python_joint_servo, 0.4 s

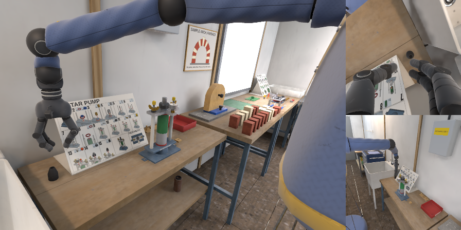R joints 91 -5 -117 58 -67 15 100, 877 161 149, -2 -1 -100, 56 83 -2, 30, tips 0 -27 176, 15 25 178, -15 25 178. Torso joints 811. Base. Camera 149 402 528, 59 -74 -33, -76 -65 9
arm.servo_j([1.580, -0.089, -2.049, 1.020, -1.172, 0.261, 1.754])
arm.gripper.move(0.030)
arm.move_thumb(0.000, -0.027, 0.176)
arm.move_index(0.015, 0.025, 0.178)
arm.move_middle(-0.015, 0.025, 0.178)
torso.move(0.811)
base.move(0.000, 0.000, 0.000)

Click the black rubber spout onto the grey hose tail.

arm.servo_j([1.497, -0.169, -2.111, 0.873, -1.100, 0.269, 1.725])
arm.gripper.move(0.029)
arm.move_thumb(0.000, -0.026, 0.176)
arm.move_middle(-0.015, 0.025, 0.177)
torso.move(0.812)
